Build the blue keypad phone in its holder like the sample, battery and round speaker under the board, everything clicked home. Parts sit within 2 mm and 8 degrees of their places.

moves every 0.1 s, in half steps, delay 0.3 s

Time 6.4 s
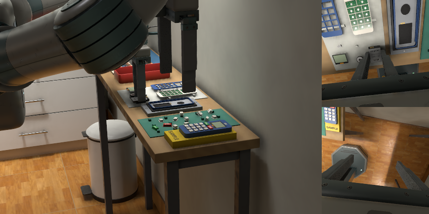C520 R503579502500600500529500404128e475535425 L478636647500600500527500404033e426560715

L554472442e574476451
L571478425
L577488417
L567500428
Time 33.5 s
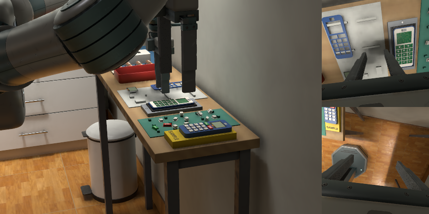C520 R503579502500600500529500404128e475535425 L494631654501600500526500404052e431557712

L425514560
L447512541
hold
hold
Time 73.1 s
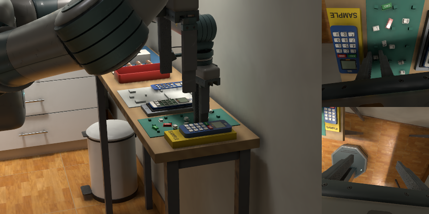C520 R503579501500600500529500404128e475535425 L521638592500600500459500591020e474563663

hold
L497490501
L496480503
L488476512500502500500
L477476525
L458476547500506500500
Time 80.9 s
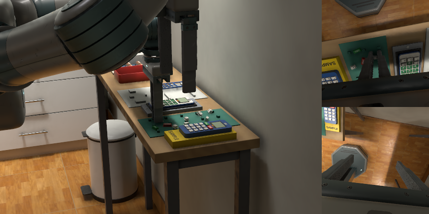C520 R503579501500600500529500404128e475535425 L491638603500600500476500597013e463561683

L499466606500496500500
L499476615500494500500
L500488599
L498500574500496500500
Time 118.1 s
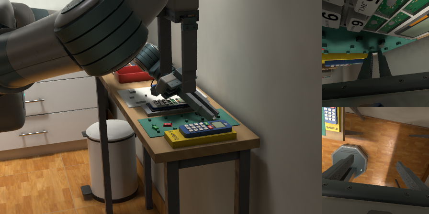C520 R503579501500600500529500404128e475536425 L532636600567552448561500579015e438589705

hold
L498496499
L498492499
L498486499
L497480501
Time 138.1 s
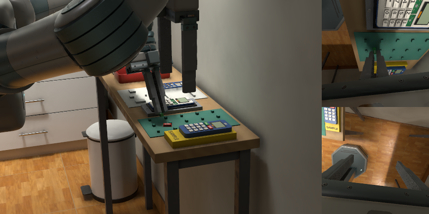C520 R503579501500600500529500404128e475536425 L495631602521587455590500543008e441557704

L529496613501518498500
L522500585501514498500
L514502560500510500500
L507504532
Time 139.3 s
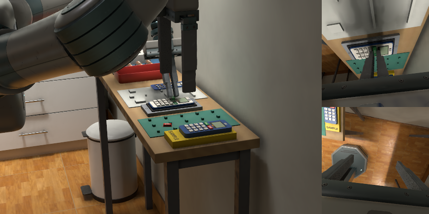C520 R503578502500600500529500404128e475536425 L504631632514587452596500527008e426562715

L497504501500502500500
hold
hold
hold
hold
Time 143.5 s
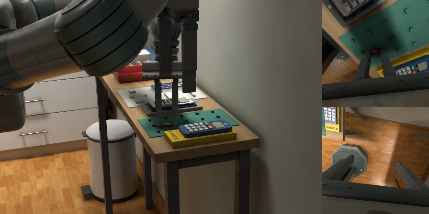C520 R503579501500600500529500404128e475536425 L498637591498597474600500492029e462553683

L497498501500500500490
hold
hold
hold
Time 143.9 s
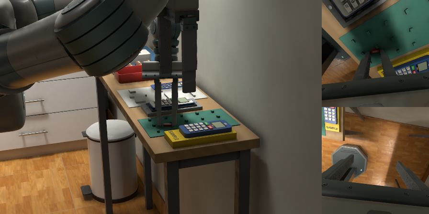C520 R503579501500600500529500404128e475536425 L498637592498597474600500492028e461553683

L499494502
L499484502
L498478504500504500500
L498478508500508500500
L500482518500518500500
L502484529500528500500
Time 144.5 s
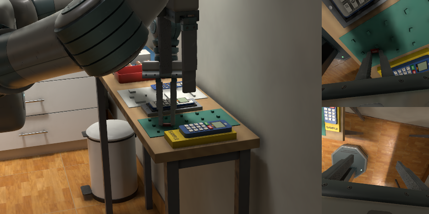C520 R503579501500600500529500404128e475536425 L498637592498597474600500492021e461553683

L503484541500538500500
L502484547500544500500e487504518
L503486550500546500500e488502516
L503486550501548498500
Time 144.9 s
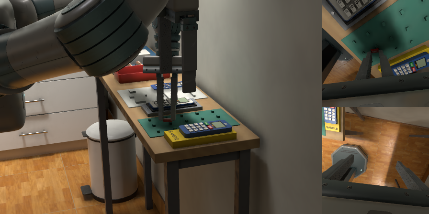C520 R503579501500600500529500404128e475536425 L498634594496597475599500484021e460552684

L504486548501548498500
L503488550500548500500
L505490551500548500500
L505490551500548500500
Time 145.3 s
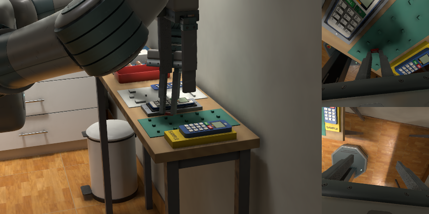C520 R503579501500600500529500404128e475536425 L499632601490597476592500461021e458553687

L505492551500548500500
L503492550500548500500
L503494550500548500500
L503494550501548498500
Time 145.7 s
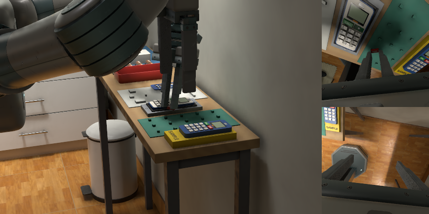C520 R503579501500600500529500404128e475536425 L500630609484597479579500439021e457554689

L503496550501548498500
L505498551503548499500e500500500
L503498550502546501500e500500500
L503500546502544501500e500502500
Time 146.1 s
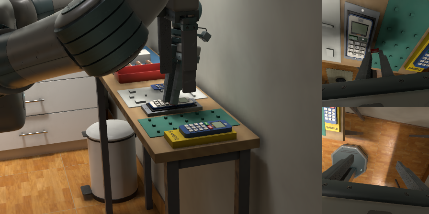C520 R503579501500600500529500404128e475536425 L501629616479596484560500420021e457555690

L502500538500536500500e500502500
L500502529500526500500
L500502518500516500500
L499504511
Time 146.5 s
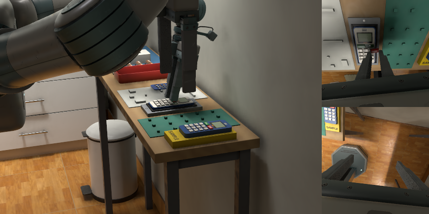C520 R503579501500600500529500404128e475536425 L501629624476597490539500408021e456555690

L497506505
L496508503
hold
hold
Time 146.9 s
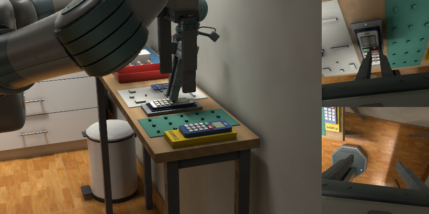C520 R503579501500600500529500404128e475536425 L502630627475597493527500404021e456556690

hold
hold
L500500500
L500502500500502500500
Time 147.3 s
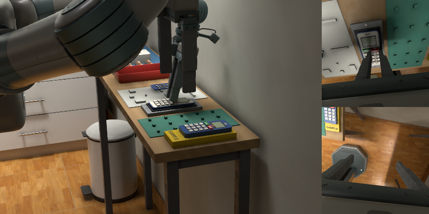C520 R503579501500600500529500404128e475536425 L502631628475597493527500404021e456556690

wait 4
L497500501
L498502499
hold
hold
hold
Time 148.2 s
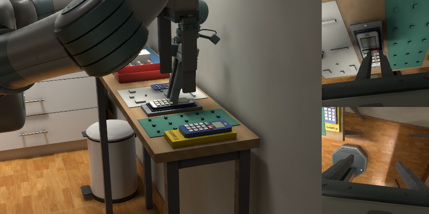C520 R503579501500600500529500404128e475536425 L502631627475596493526500403021e457557690

hold
L497498501501500498505
hold
hold
hold
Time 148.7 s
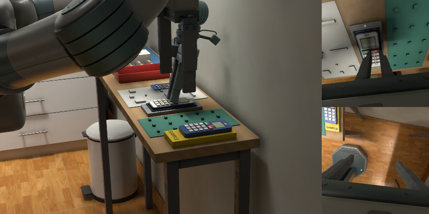C520 R503579501500600500529500404128e475536425 L502632627475596493526500403021e457557690

L499494502
L499486502
L498482510
L498484523499500497500
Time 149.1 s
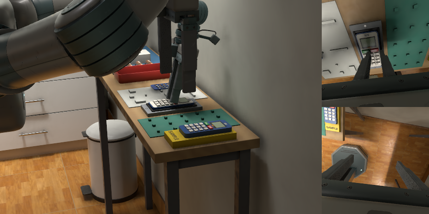C520 R503579501500600500529500404128e475536425 L502632627475597494526500403026e457557690

L497490549501500494540
L498494579501500489540
L499498606502500486535
L498500621501498483500e428498568
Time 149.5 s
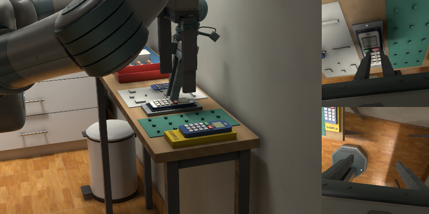C520 R503579501500600500529500404128e475536425 L502630629476597493526500403026e456556690

L498504630502498481500
L499508632504500482500
L499512632504500482500
L499516632504500482500
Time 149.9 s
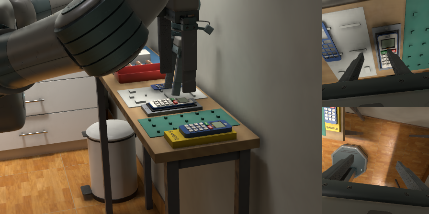C520 R503578502500600500529500404128e475536425 L502630645483598494527499404070e448556699

L501518629504500482500
L500520622503500484500
L499518601502500486500e442512534
L499516572
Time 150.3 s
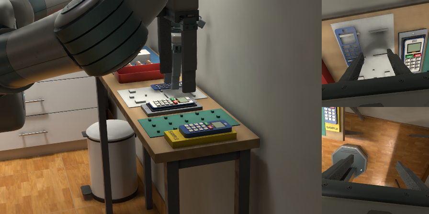C520 R503579502500600500529500404128e475536425 L503632665493600496527498404070e435557709

L498510546
L499506522502498496500
L498504508
hold
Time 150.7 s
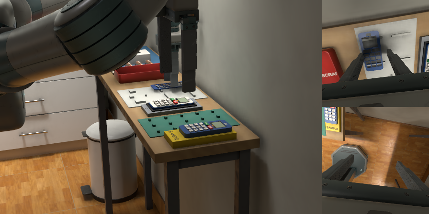C520 R503578502500600500529500404128e475536425 L503635680500600496526497404070e425559715

hold
hold
hold
hold
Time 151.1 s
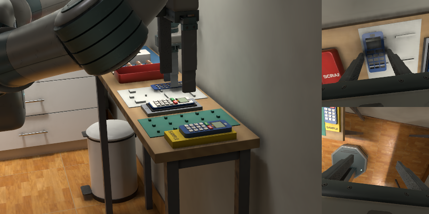C520 R503579502500600500529500404128e475536425 L503636682501600497527497404070e423560716

hold
hold
L499498497
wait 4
L497504501
L497508501
L497508501
L497506501502502501500
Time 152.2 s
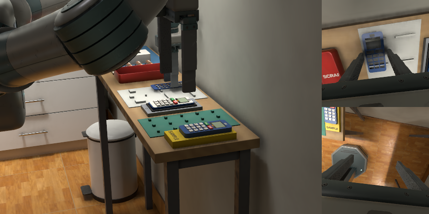C520 R503578502500600500529500404128e475535425 L503636682501600497527497404070e423560716

L497504501
hold
L498500499500500500500
L498498499500500500486
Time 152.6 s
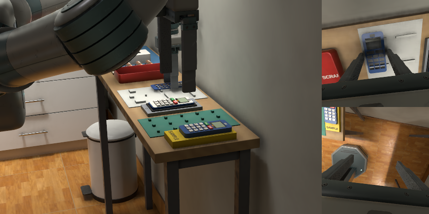C520 R503578502500600500529500404128e475535425 L503637682501600497527497404070e423560716

hold
hold
hold
hold
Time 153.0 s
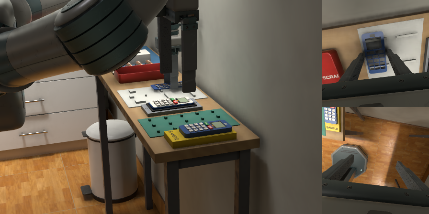C520 R503578502500600500529500404128e475535425 L503637682500600498526498404070e424561716

L498494499
L497490496
L497484483
L497482463
L497478428
L497476395
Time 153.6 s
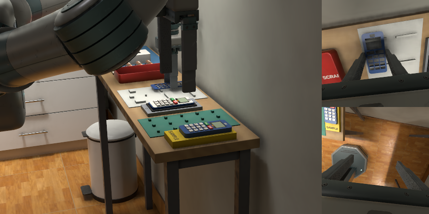C520 R503578502500600500529500404128e475535425 L503637682500600498526498404059e424560716

L496476368e559482464
L496478354502500501500e571476454
L494482349
L494486349
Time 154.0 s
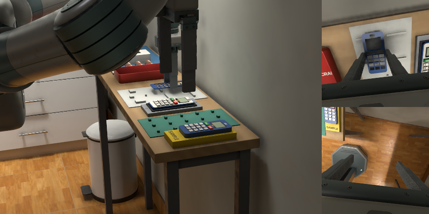C520 R503578502500600500529500404128e475535425 L502634673500600498527498404059e427559714

L493492355
L493498369500500500500
L494502400
L495502431
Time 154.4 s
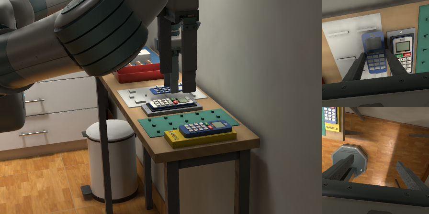C520 R503579501500600500529500404128e475536425 L502631650500600500527499404059e438555707

L497504463
hold
L497504496
hold
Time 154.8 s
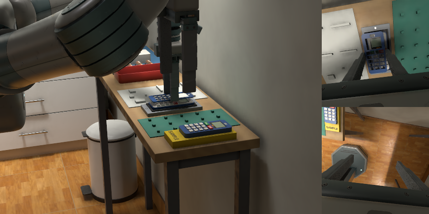C520 R503579501500600500529500404128e475536425 L502631633500600500527500404059e448555698

L497502501
hold
hold
hold
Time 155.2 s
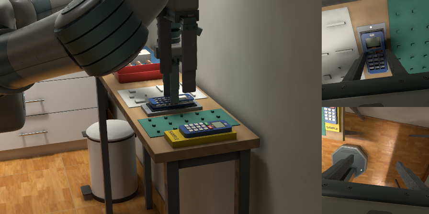C520 R503579501500600500529500404128e475536425 L502632630500600500527500404059e449555697

L499502502502498501500
L498504504
L498506504
L497506501
L497506501
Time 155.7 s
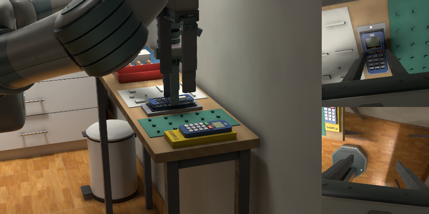C520 R503579501500600500529500404128e475536425 L502633630500600500527500404059e449556697

hold
hold
hold
hold
